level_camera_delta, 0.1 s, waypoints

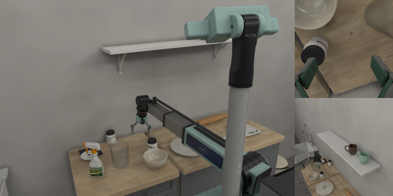R -79 717 1355, -11 99 -6, -98 -12 -13, 96. Camera 890, -2 33 94, 100 5 0

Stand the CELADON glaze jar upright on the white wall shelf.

R480498514494521509500
